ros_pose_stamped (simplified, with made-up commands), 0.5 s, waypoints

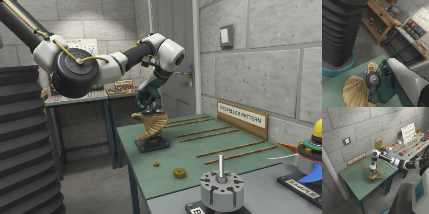R 400 -337 135, -9 -3 -100, 4 100 -3, 25, tips 16 19 106, 17 75 108, 7 43 72, -10 39 62, -22 39 56. Base. Camera -148 -867 322, 74 63 -22, 64 -77 -7
pose: {position: {x: 0.4003, y: -0.3371, z: 0.1347}, orientation: {x: -0.018, y: -0.999, z: 0.017, w: 0.045}}
gripper: {position: 0.0246}
thumb: {thumb_x: 0.0162, thumb_y: 0.0192, thumb_z: 0.1064}
index: {index_x: 0.0168, index_y: 0.0746, index_z: 0.1076}
middle: {middle_x: 0.0066, middle_y: 0.0431, middle_z: 0.0723}
ring: {ring_x: -0.0096, ring_y: 0.0393, ring_z: 0.0622}
little: {little_x: -0.0216, little_y: 0.0388, little_z: 0.0564}
base: {forward: 0.0000, left: 0.0000, turn_left: 0.000}

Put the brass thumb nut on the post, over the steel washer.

pose: {position: {x: 0.4002, y: -0.3375, z: 0.1620}, orientation: {x: -0.020, y: -0.999, z: 0.016, w: 0.044}}
thumb: {thumb_x: 0.0162, thumb_y: 0.0194, thumb_z: 0.1063}
index: {index_x: 0.0168, index_y: 0.0748, index_z: 0.1077}
middle: {middle_x: 0.0065, middle_y: 0.0431, middle_z: 0.0745}
ring: {ring_x: -0.0096, ring_y: 0.0402, ring_z: 0.0653}
little: {little_x: -0.0215, little_y: 0.0389, little_z: 0.0599}
base: {forward: -0.0002, left: 0.0000, turn_left: 0.000}
